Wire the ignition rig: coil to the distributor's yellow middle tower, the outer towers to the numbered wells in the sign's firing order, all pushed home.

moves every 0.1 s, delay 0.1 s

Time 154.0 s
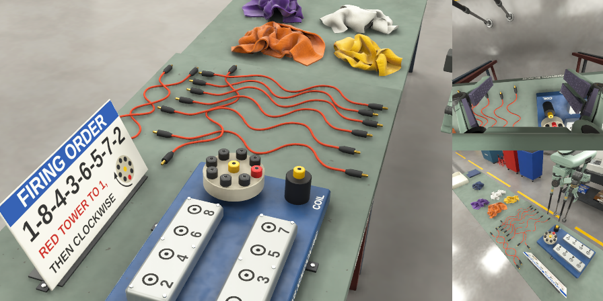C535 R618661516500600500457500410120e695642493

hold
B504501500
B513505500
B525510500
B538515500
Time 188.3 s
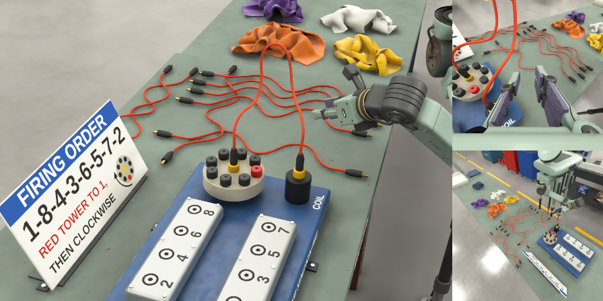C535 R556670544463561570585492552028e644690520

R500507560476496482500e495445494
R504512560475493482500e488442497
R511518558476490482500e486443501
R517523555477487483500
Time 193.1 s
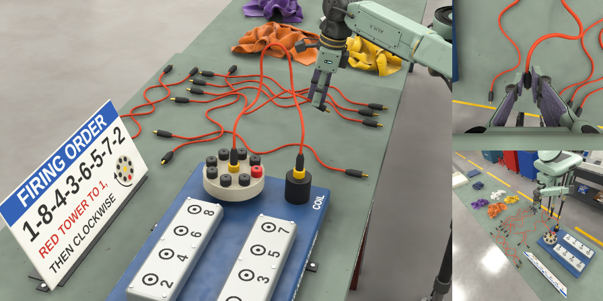C535 R555693591478598500513503599015e628643524

R432484490501479531500e486499503
R433485491500476529500e474492509
R437486490497474527500e461494513
R441487488495472526500e449504516
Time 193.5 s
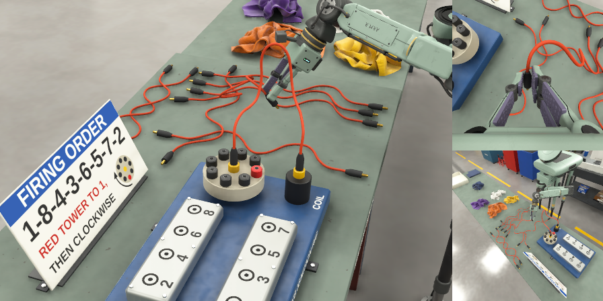C535 R527686586441580489482501598015e623642526

R448488481493470523500e447501522
R459489474492468519500
R473488464490466515500
R484488456490465511500
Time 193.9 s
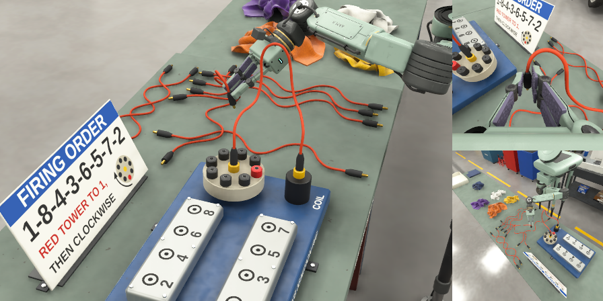C535 R506681578431556455444498583015e603641534

R492490450490466507500
R498493450491469503500e480492520
R498498452493475502500e486495514
R495502455494482502500e492500507
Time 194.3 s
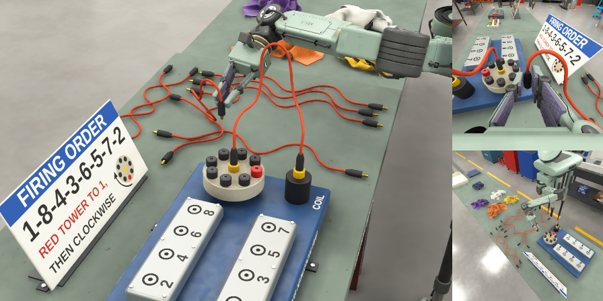C535 R501676556459540418410499544015e590638545

R491508458495491501500
R488511461496497501500
R489510467
R491508475499501501500
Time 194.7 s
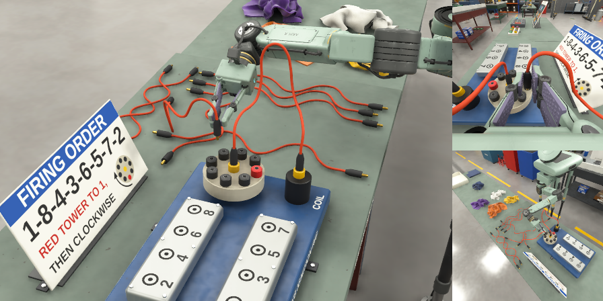C535 R498679541469535412406500533015e590640545

R495505486
hold
R500500500
hold
